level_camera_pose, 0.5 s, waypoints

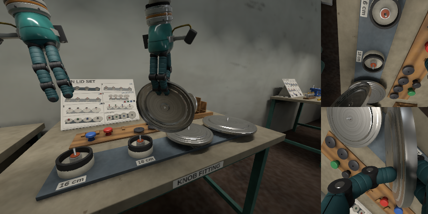R 16 18 348, 12 94 32, -35 34 -87, 0, tips 0 16 130, 12 31 148, -12 32 148. L -229 26 280, 18 98 9, -52 1 85, 126, tips 0 75 145, 12 -74 147, -12 -74 147. Base. Head -24 14. Camera 261, 0 24 97, 100 0 0
R504505337512594532465534413000t500500500i500500500m500500500 L443507320518598509448501585126t500500500i500500500m500500500 B500500500 E500500

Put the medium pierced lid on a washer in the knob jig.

R497509334494577564506564423000t500513486i500484497m500485497 L443506320t500501500
